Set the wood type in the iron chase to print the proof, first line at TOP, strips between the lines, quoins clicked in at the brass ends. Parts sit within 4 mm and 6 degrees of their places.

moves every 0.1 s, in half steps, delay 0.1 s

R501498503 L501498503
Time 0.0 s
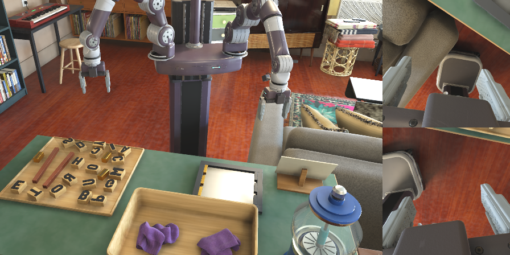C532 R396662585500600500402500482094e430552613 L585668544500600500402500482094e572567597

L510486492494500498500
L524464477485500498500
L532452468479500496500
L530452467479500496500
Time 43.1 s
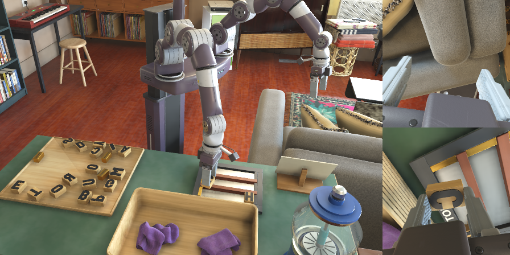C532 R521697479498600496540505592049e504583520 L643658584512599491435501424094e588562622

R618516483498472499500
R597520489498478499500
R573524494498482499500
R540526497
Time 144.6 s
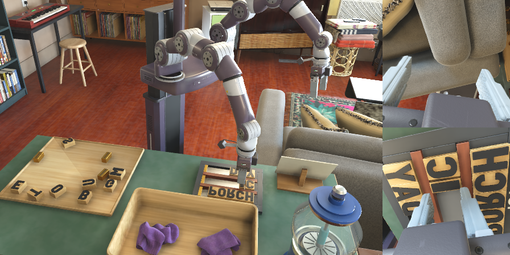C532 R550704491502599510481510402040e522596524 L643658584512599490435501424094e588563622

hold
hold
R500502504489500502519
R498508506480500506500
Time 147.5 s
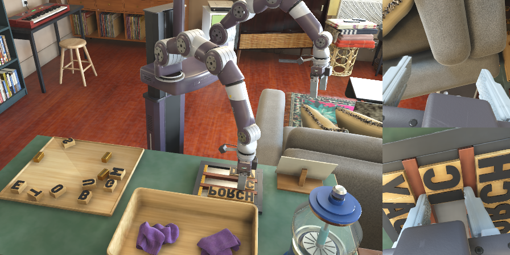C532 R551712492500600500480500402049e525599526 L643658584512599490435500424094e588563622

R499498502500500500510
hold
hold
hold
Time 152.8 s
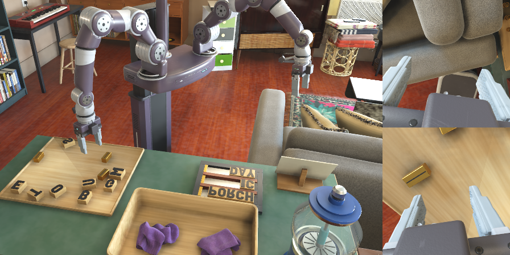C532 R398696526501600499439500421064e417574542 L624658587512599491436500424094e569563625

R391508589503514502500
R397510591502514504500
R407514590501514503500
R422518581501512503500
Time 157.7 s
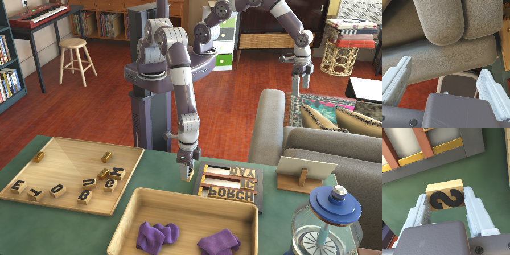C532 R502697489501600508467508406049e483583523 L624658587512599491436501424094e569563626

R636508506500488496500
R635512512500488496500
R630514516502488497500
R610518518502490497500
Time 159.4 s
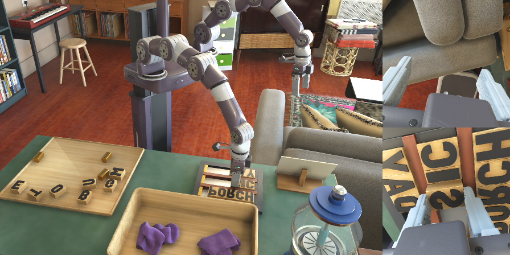C532 R545708493502599510481510402049e509607528 L624658587512599490436500424094e569563626

R501520503478500505500
R503516502485500502500
R504508500
R502504501498500499500
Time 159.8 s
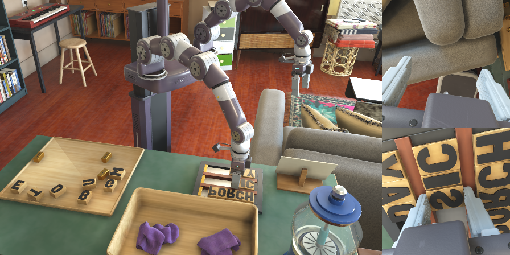C532 R546711493500600500481500402049e511607531 L624658587512599490436500424094e569563626

R502502501
hold
R502502501500500500500
hold
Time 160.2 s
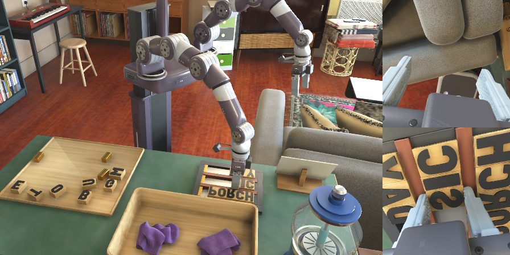C532 R546711493500600500481500402049e511607531 L624658587512599490435500424094e569563626

hold
R499498502500500500500
hold
hold
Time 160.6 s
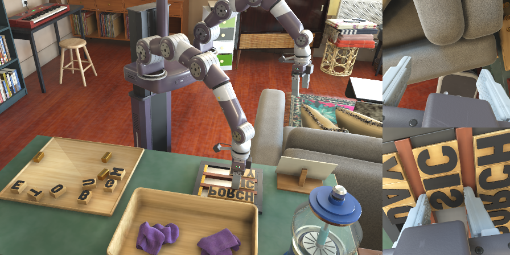C532 R546711493499600500481500402049e511607531 L624658587512599490436500424094e569563626

hold
hold
R499498502
hold
hold
R499498502500500500510
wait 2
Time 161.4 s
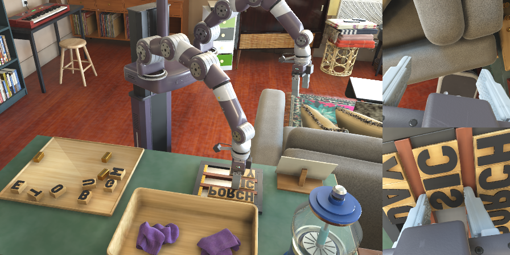C532 R546711493499600500481500402054e511607531 L624658587512599490436500424094e569563626

hold
hold
R497486501
R499470502498500499505
R480458502498504499500
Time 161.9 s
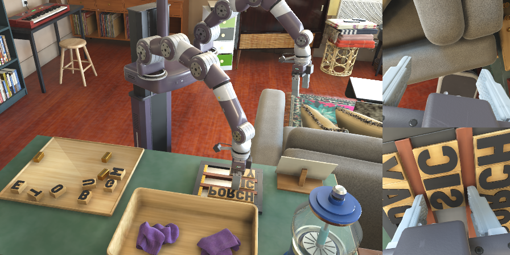C532 R546710493499600500481500402059e511607531 L624658587512599490436500424094e569563626

R450454501500512500500
R414458497500518500500
R386468496500524500500
R371476498502528501500
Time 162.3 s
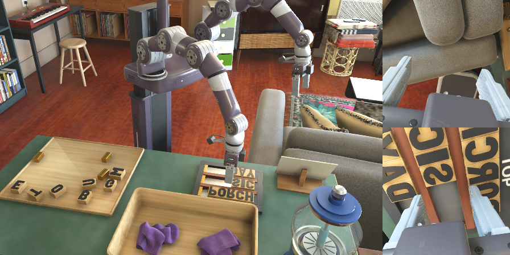C532 R536702493500600499473499404064e506594530 L624658587512599490436500424094e569563626

R365480499502530501500
R366486498502530501500
R368490499502530501500
R365492499502530501500
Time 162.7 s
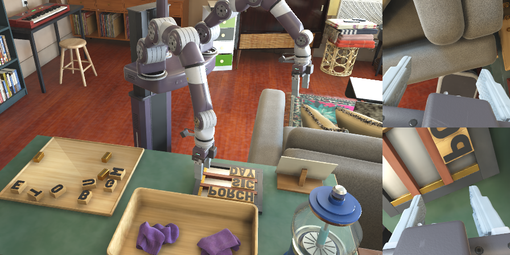C532 R506698492501600500452500412064e487582526 L624658587512599490436500424094e569563626

R365492499499530502500
R365494499499530502500
R363496498501530503500
R366498498501530503500
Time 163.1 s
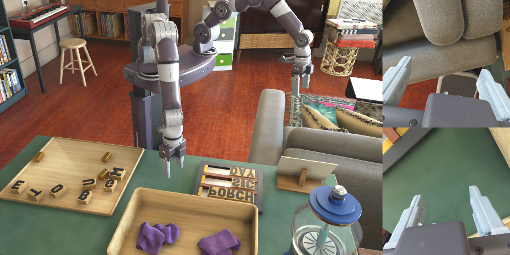C532 R481697491501600499436500423064e473578524 L624658587512599490436500424094e569563626

R366500498501530503500
R366502498502528501500
R365502499502528501500
R363504498499530502500
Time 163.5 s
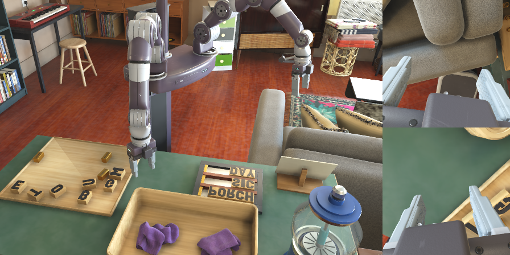C532 R454697491501600500421501438064e455578523 L624658587512599490436500424094e569563626

R366506498499530502500
R368510499501530503500
R372514499501528503500
R390516498501524503500
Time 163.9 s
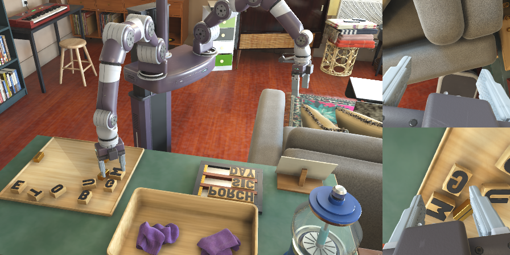C532 R426699490502600500410502456064e437582524 L624658587512599490436500424094e569563626

R410518500499520502500
R438520501498514503500
R467520503
R487514501499504502500
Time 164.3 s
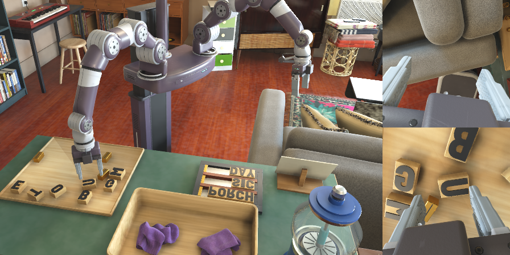C532 R407703490501600500405501470064e425588525 L624658587512599491436501424094e569563626

hold
hold
R498502503500500500496
R496514502502498501500
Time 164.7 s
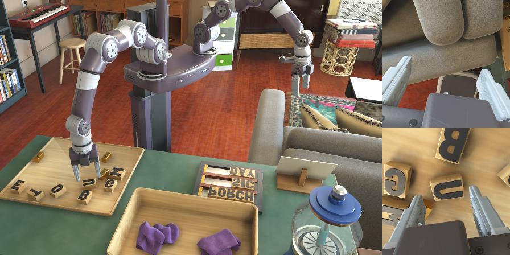C532 R405705490501600499404501471064e424590525 L624658587512599491436501424094e569563626

R496528500501498503500
R496530500
R499524502
R501512503
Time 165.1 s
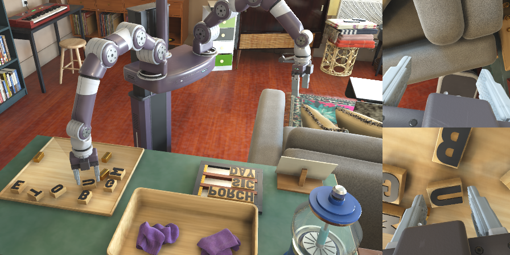C532 R404710489500600500404500470060e423595523 L624658587512599491436501424094e569563626

R501504503500500500480
hold
hold
hold
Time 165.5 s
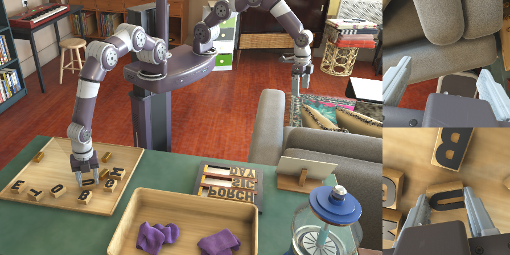C532 R404712489500600500404500470049e423597523 L624658587512599491436501424094e569563626

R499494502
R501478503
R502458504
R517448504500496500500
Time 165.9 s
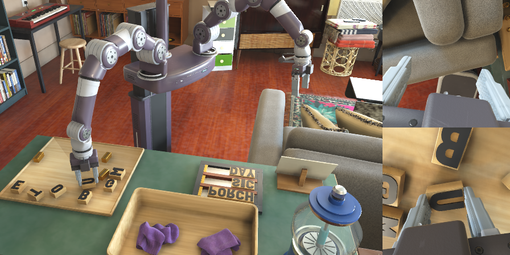C532 R405708489500600500404500470049e424593524 L624658587512599491436501424094e569563626

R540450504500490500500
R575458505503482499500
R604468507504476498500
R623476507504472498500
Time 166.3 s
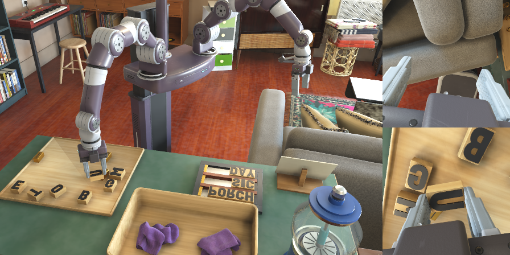C532 R419699490499600501409500459050e433583524 L624658587512599491436501424094e569563626

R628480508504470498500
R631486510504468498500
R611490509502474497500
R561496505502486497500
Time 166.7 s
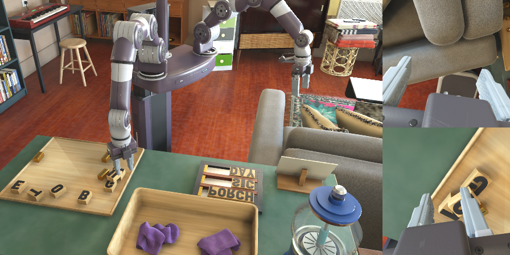C532 R442697491499600503418501443040e446579523 L624658587512599491436501424094e569563626

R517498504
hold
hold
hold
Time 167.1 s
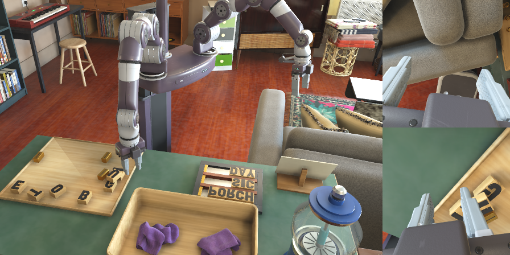C532 R447696491500600504420502440040e451578523 L624658587512599491436501424094e569563626

R498494503500498500524
R490480505500492500500
R473468509498484499500
R445472515496468500500
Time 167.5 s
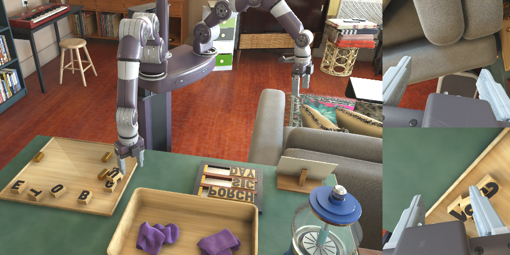C532 R445694491500600504423502437064e450577523 L624658587512599491436501424094e569563626

R425486521496454500500
R427508522496454500500
R443526516496464500500
R466532509497480501500
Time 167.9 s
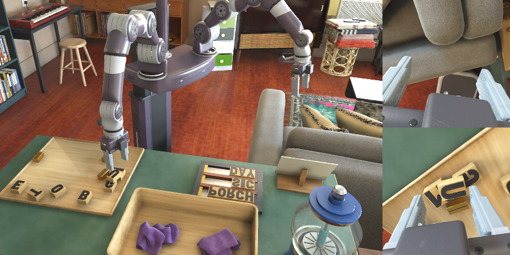C532 R431693495500600500444500417064e442574527 L624658587512599490436500424094e569563626

R485526505499492502500
R497514505
R500504504
R501498503500500500500
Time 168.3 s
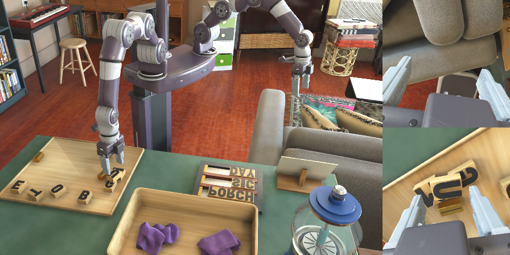C532 R428698496500600500450500413064e438579526 L624658587512599491436501424094e569563626

hold
R499498502
R499502502500500500496
R497516501
R497530501500498500500
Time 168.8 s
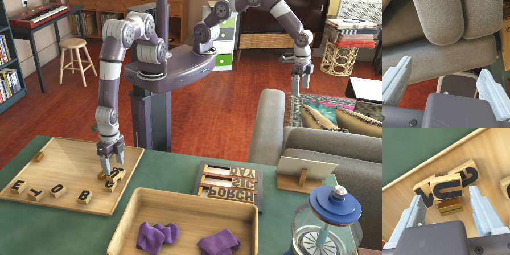C532 R428698496500600500450500413059e438579526 L624658587512599491436501424094e569563626

R498534503
R499528502
R499516502
R501506503
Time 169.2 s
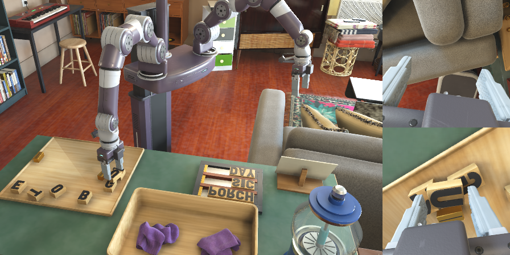C532 R428705496500600500451500413060e437585523 L624658587512599491436501424094e569563626

hold
hold
R499498502500500500480
hold
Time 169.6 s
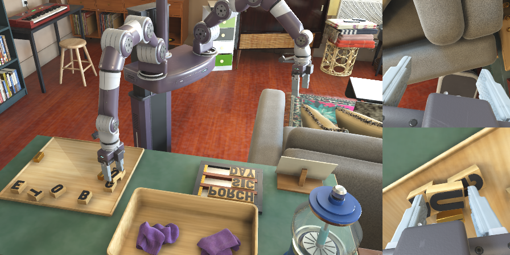C532 R428706496500600500451500413060e437586523 L624658587512599491436501424094e569563626

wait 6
R501498503
hold
hold
R500476504
R504454505
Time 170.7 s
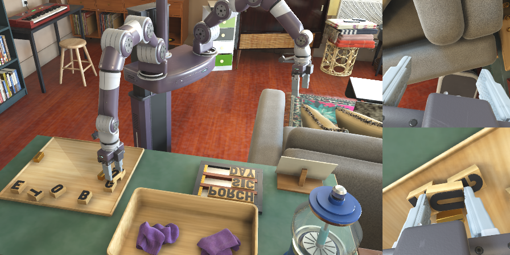C532 R428705496500600500451500413049e437584524 L624658587512599491436501424094e569563626

R524448503
R548454502500498500500
R583464501503494499500
R612474500504490498500
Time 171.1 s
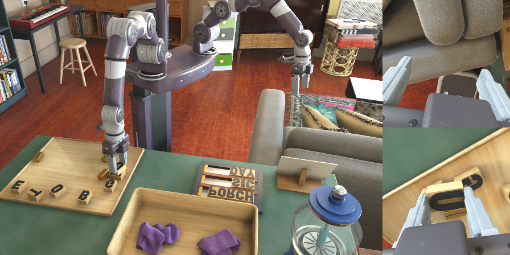C532 R438695496499600500452500412049e445576526 L624658587512599491436501424094e569563626

R628482501504488498500
R631486503504488498500
R633492504504488498500
R634494502503488495500
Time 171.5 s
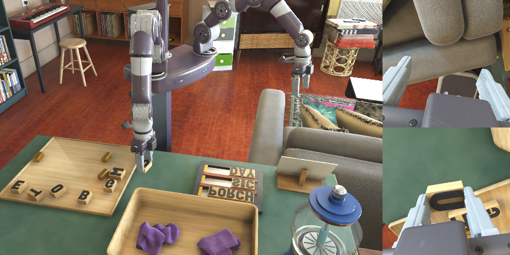C532 R465693496499600503460503408049e463574526 L624658587512599491436501424094e569563626

R632498501503488495500
R634500502505488496500
R635502501503490495500
R635506501503490495500
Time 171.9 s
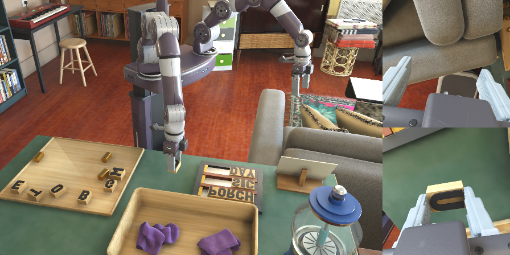C532 R490692495500600506467506406049e476575526 L624658587512599491436501424094e569563626

R632508501502488497500
R632512501502488497500
R629518502503488495500
R620524501503490495500
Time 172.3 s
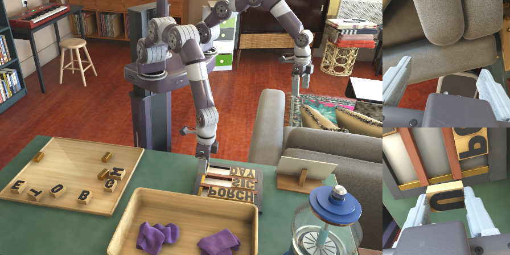C532 R521695495501600509476508403049e496585528 L624658587512599490436501424094e569563626

R600530500502492497500
R573534501502494497500
R539534501
R513528501
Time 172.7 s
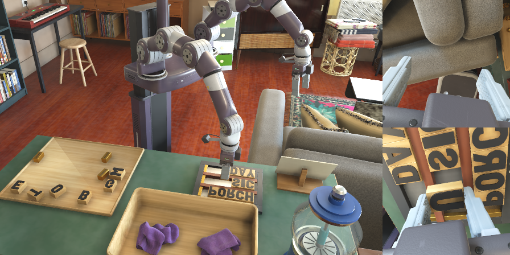C532 R537702495501599511480511403049e505597528 L625658587512599490436501424094e569563626

R502516501
R499504502498500499500
hold
hold
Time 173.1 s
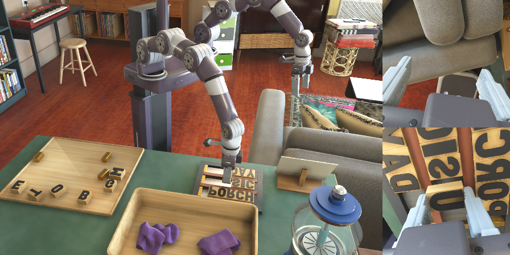C532 R537704495502599510480510402049e505599528 L624658587512599490436501424094e569563626

R497512501
R498522499500498500500
R498518496
R498508496497500501500
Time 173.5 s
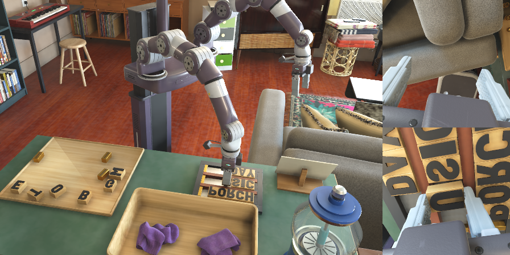C532 R537708494502599510481510402049e506602528 L624658587512599490436500424094e569563626

R498512499487500501500
R502520501479500503500
R504516500485500502500
R504508500494500501500
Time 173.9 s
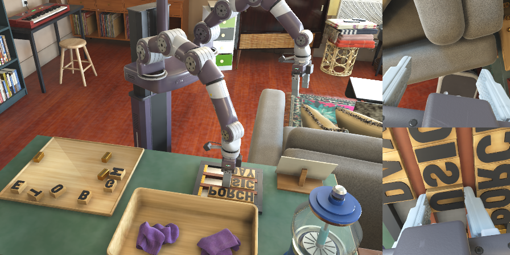C532 R538711494500600501481501402049e507602529 L624658588512599490436500424094e569563626

hold
hold
hold
R499498502498500499510
hold
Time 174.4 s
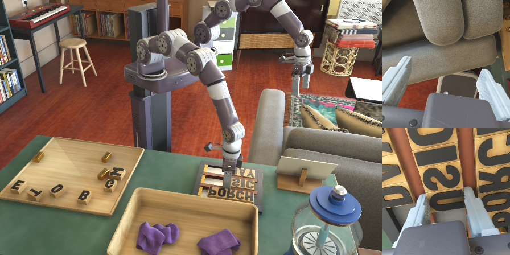C532 R538712494500600500481500402049e508603530 L624658587512599490436500424094e569563626

R499498502500500500500
hold
hold
hold
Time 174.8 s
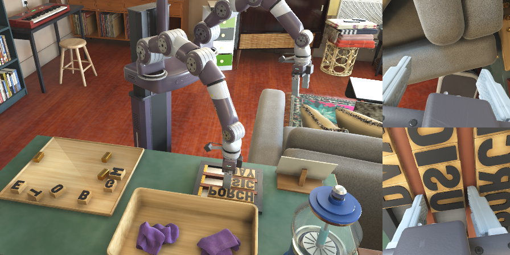C532 R538712494500600500481500402059e508603530 L624658587512599490436500424094e569563626

R499494502
R499478502
R494460501500500500504
R472452503500502500500
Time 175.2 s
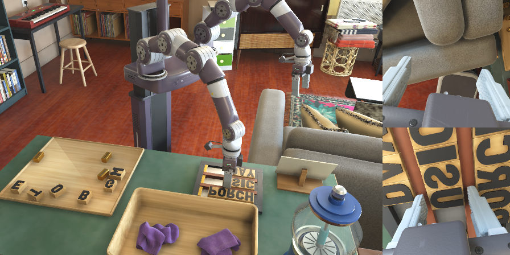C532 R538709494500600500481500402059e508601530 L624658587512599491436500424094e569563626

R442452506
R407458507500504500500
R382468510500506500500
R371476513502506501500
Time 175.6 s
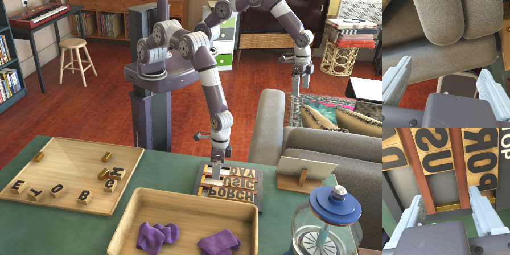C532 R524700495501600499479499402063e501589530 L624658587512599490436500424094e569563626

R369482512501506503500
R369488512501506503500
R369490512501508503500
R367492512502508501500
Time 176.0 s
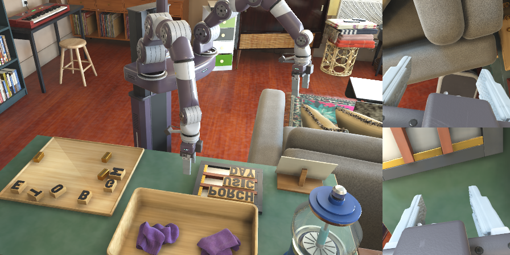C532 R497697498501600499475500403063e486579528 L624658587512599490436500424094e569563626

R367494512502506501500
R367498512501506503500
R369498512501506503500
R368500513501506503500
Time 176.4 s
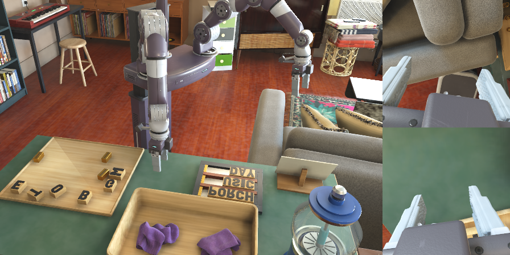C532 R469696500501600500470500405063e468575527 L624658587512599490436500424094e569563626

R368502513499506502500
R368504513499506502500
R368508513501506503500
R371512513501506503500
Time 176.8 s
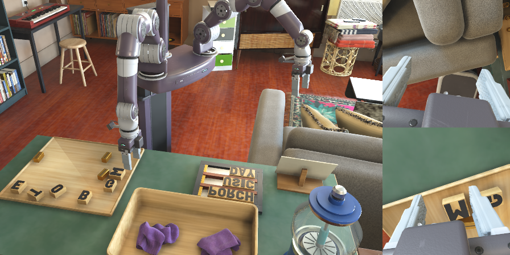C532 R442697502502600500466500406063e449575527 L624658587512599490436500424094e569563626

R379514511501506503500
R396518510501506503500
R418520509
R449522505498502503500
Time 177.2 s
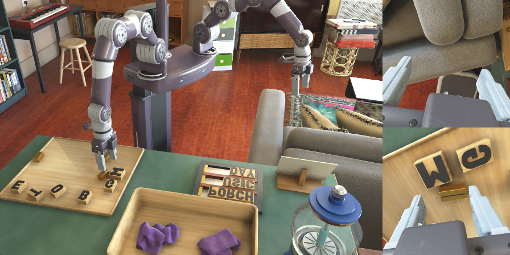C532 R419701504501600500462501407063e432579529 L624658587512599491436501424094e569563626

R476520504
R491512504
R496502502
hold
